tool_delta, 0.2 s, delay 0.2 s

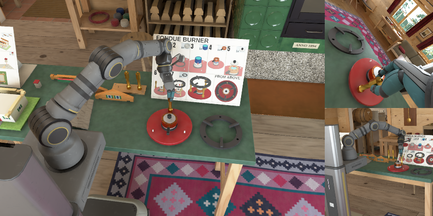R 11 827 815, 1 100 0, 15 0 -99, 9, tips 11 24 104, 13 53 105, 6 37 53. Base. Camera 936, -2 74 67, 100 3 0

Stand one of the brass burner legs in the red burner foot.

R499500500500500490502t500499500i500501500m500500500 B500500500
